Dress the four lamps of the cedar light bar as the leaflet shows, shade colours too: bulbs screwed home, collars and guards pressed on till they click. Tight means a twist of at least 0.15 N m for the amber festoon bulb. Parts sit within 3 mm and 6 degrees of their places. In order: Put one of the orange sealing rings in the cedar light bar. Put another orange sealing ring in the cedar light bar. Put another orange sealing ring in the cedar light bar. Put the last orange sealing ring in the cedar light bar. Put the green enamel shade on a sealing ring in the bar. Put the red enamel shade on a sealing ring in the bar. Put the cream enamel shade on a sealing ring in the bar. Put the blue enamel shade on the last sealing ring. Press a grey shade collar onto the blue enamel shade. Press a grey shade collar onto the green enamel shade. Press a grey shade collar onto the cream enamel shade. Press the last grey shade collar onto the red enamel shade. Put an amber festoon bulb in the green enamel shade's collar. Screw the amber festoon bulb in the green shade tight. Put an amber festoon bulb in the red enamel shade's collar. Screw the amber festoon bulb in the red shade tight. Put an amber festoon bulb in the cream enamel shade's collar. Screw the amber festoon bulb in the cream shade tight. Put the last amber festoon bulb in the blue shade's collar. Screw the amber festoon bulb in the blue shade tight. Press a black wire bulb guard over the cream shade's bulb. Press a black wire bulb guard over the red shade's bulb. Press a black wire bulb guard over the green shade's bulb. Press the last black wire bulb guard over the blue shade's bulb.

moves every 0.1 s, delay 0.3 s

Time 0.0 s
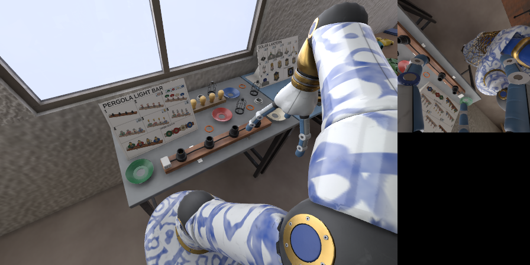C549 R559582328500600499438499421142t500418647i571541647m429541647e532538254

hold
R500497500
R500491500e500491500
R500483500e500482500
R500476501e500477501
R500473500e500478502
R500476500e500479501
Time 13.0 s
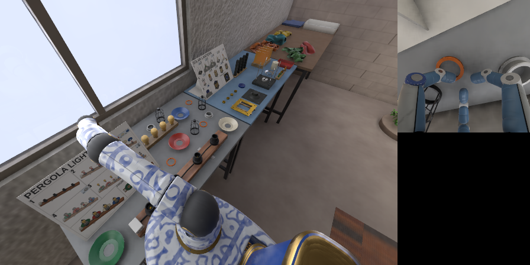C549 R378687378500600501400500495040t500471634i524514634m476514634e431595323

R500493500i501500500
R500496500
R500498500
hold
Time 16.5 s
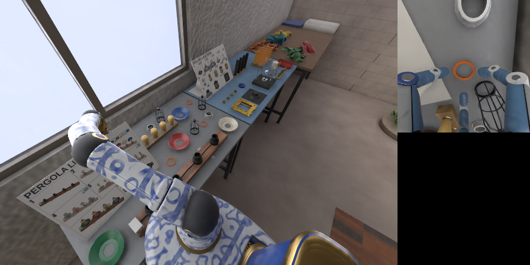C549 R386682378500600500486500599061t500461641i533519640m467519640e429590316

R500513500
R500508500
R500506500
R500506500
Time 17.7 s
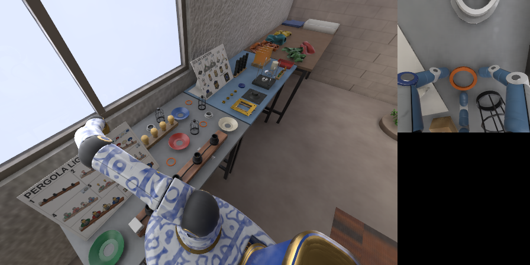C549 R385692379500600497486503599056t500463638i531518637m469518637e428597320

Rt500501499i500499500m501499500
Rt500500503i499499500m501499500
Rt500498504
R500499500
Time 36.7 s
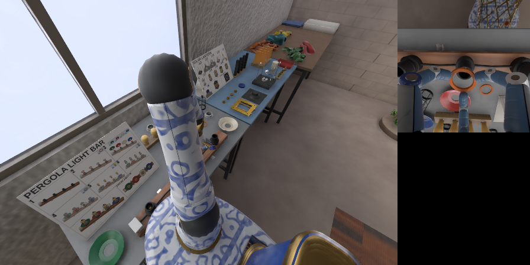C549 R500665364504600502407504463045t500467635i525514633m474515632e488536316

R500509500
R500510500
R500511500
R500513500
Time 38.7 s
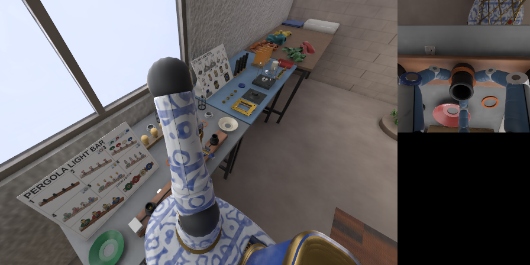C549 R500678363504600502407504463049t500465636i527515633m472516633e488543327

R501474500
R500483500499500501500t500499500
R500492500t500500499
hold
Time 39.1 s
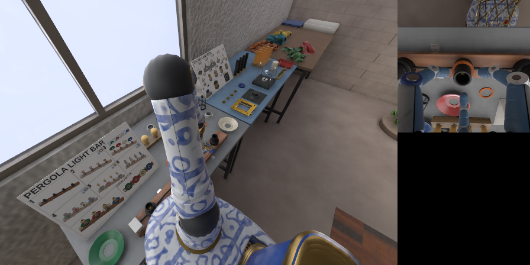C549 R500668363501600501407501463060t500463640i533519640m467519640e489537319

R500499500t500499500
Rt500499501
hold
B500497500
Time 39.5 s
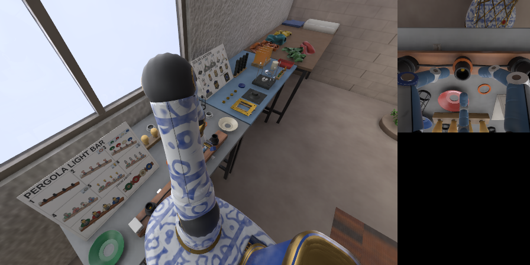C549 R500666363500600500407500463061t500462639i533519640m467520640e489536317

B500491500
B500484500
B500477500
B499471501
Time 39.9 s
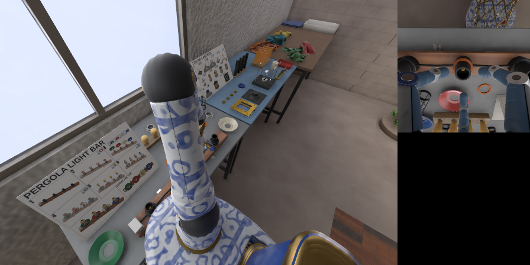C549 R500665363500600500407500463061t500461640i533519640m467520640e490536317

B499465501
B499460500
B500456500
B500452500
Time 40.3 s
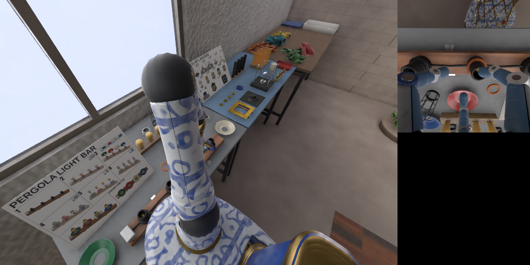C549 R500665363500600500407500463061t500461640i533519640m467520640e489536317

B499449501
B499447501
B499445500
B499445500
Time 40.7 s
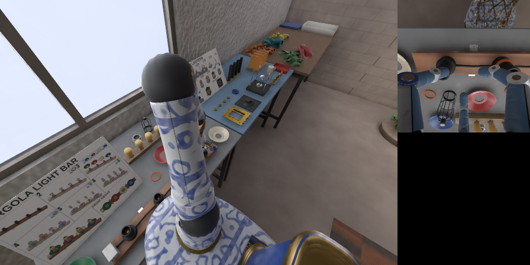C549 R500665363500600500407500463061t500461640i533519640m467520640e490536317

B499445501
B500446501
R500500500 B500448501
B499451500
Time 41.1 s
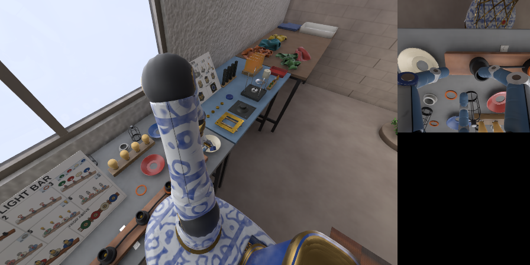C549 R500665363500600500407500463061t500461640i533519640m467520640e489536317

B499455500
B499460500
B500465501
B500470501
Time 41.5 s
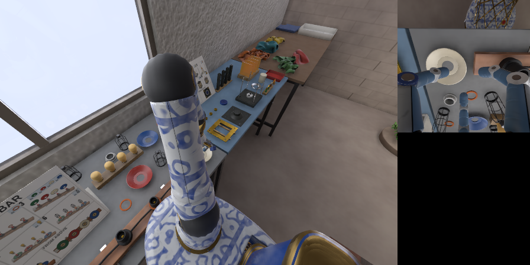C549 R500666363500600500407500463061t500461640i533519640m467520640e489537317

B500476500
B499482500
B499489500
hold
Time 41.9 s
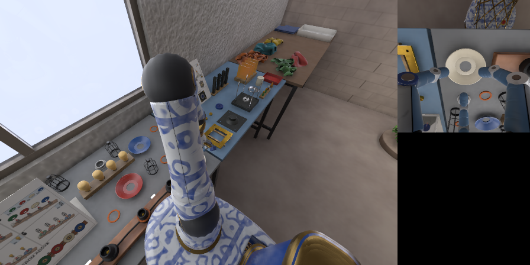C550 R500666363500600500407500463061t500461640i533519640m467520640e489537317

hold
R499500500
R497499503
R492498507
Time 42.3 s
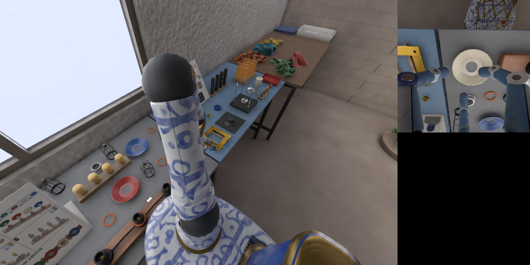C549 R500665363500600500407500463061t500461640i533519640m467520640e490536317

R484497512
R476496518500502500500
R467494527500504500500
R460493532500505501500
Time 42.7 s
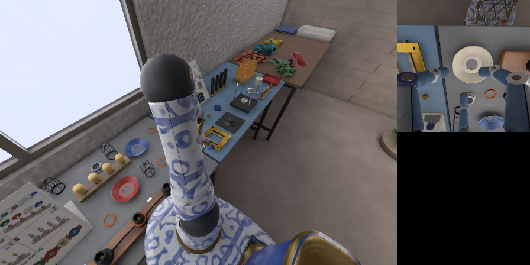C549 R496665366500600500407500463061t500461640i533519640m467520640e488537318

R456492535500506501500
R454491537501507501500
R453491538501507500500e473518513
R453492538501507500500e473521514
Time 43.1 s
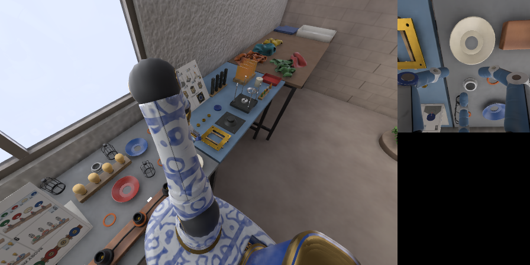C549 R480662379500600499405500470061t500461640i533519640m467519640e479542322

R452493538501508501500e475524516
R453494538501508501500e477527518
R453496538501507501500e479531520
R453500537501507501500e481536522
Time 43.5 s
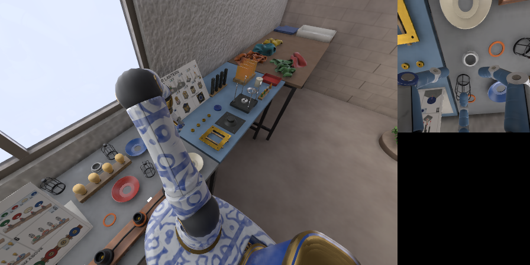C549 R460659395501600499402501481061t500461640i533519640m467519640e468551328

R457508535501507501500e483540524
R461516532501506501500e486545525
R465528529501504502500e489550526
R470538526501503502500
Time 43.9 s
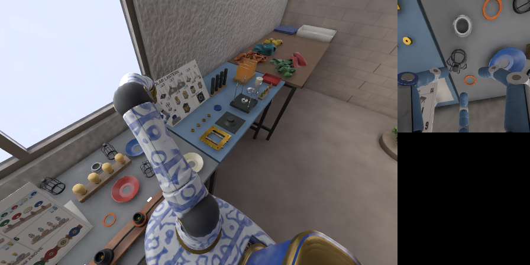C549 R440659411501600499400501491061t500461640i533519640m467519640e459567338

R478540520
R485536514
R491526509
R496519506
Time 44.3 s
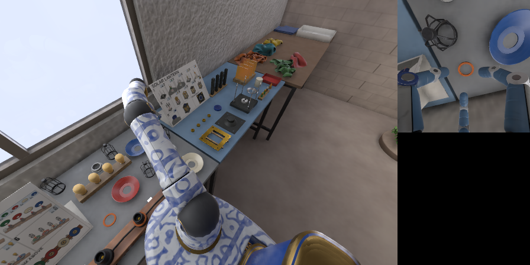C549 R427673421501600499400501496061t500461640i533519640m467519640e455590348

R499511503
R500505502
hold
hold
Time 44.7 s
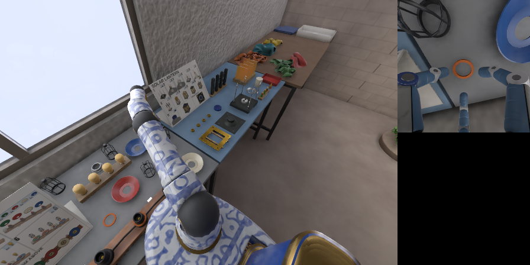C549 R425682424500600500400500496061t500461640i533519640m467519640e456600351

R500500500
hold
hold
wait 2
R500505499
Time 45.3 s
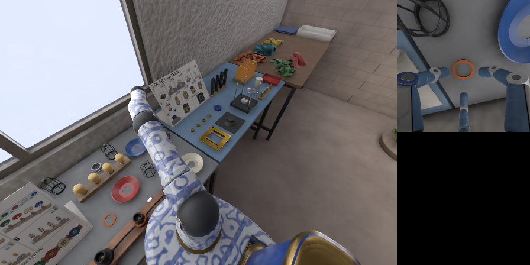C549 R424682424500600500400500496061t500461640i533519640m467519640e456600351

R500511499
R500516499
R500517500
R500512500
R500508500
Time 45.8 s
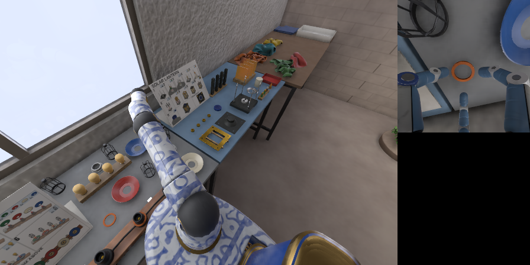C549 R424686424500600500400500496061t500461640i533519640m467519640e456603352

R500506500
R500506500
R500504500
hold
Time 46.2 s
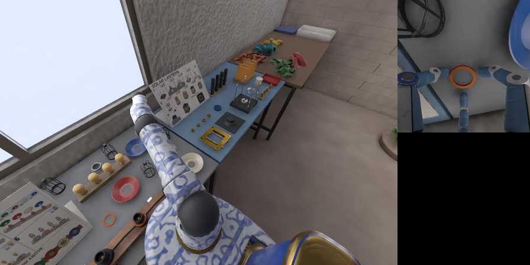C549 R424691424500600500400500496061t500461640i533519640m467519640e456606352

hold
R500503500500500498500t500504496i495497494m505497494
R500505500501500496500t500505494
R499505500501500497500i495497494m504497494
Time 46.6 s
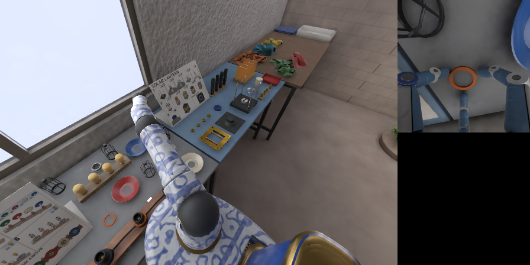C549 R424691424500600500400500496061t500461640i533519640m467519640e456606352

Rt500502497i496498497m504498497
Rt500501499i496498499m504498499
Rt500501499i500500499m504498499
Rt500502500m499500500
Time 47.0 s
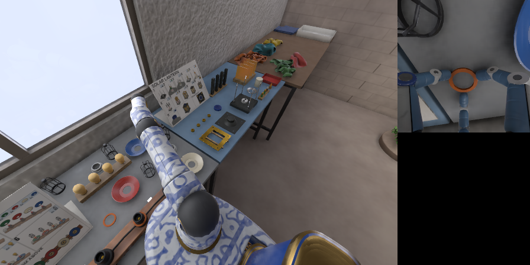C549 R424693424504600501400504496050t500466634i528516633m472516634e456609352

Rt500499503i499500499m500500499
R500499500
R500499500i499499500
Rt500501499i498498500m502499499
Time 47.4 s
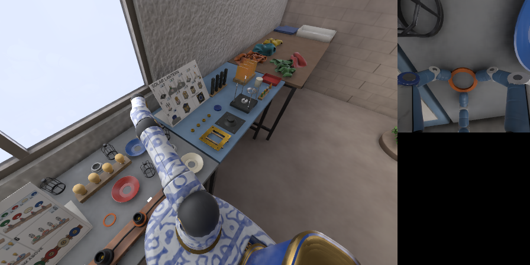C549 R424693424504600501400504496049t500467635i528516633m473516633e456609352

R500499500t500502498
hold
Rm502499500
Rt500501499i498499499
hold
